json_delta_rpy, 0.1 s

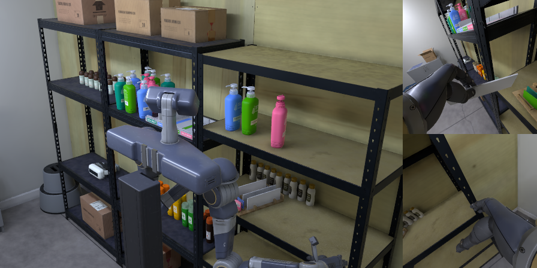R 381 -483 131, 61 63 -48, 72 -70 0, 96, tips 15 -12 123, 21 106 124, 4 106 125, -13 107 122, -28 104 102. L 383 230 189, 43 24 -87, -15 -93 -33, 0, tips 15 -39 124, 24 -53 126, 6 -54 125, -10 -43 56, -22 -42 51. Base. Camera -833 -1067 1139, 64 67 -37, 72 -69 0

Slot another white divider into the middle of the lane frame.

{"right": {"position": {"x": 0.1, "y": 0.4, "z": 0.1}}, "left": {"position": {"x": -11.2, "y": 20.6, "z": 5.6}, "rotation": {"roll": -0.9, "pitch": 0.4, "yaw": 1.9}}}
